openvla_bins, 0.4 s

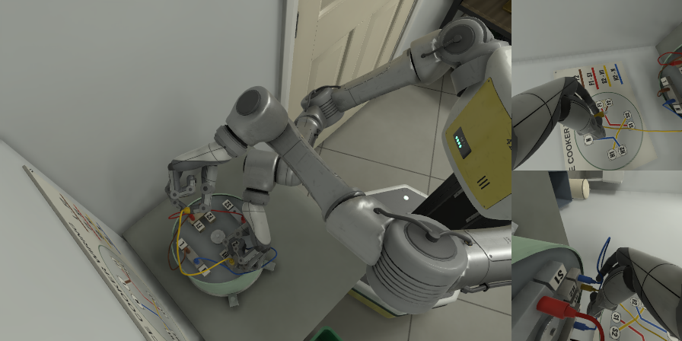R -53 212 879, -67 69 26, 58 71 -39, 13, tips 16 30 122, 18 72 123, 7 47 82, -11 43 71. L -130 79 705, -16 98 12, 98 18 -12, 0, tips 18 -40 122, 19 -62 123, 7 -49 67, -11 -47 60. Base. Camera 1820, -2 -45 -90

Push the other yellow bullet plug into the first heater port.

174 111 101 129 134 146 31 128 128 128 128 128 128 128 128 127 128 128 128 128 128 128 128 128 128 1 128 128 128 128 128 128 128 128 128 128 128 128 128 128 128
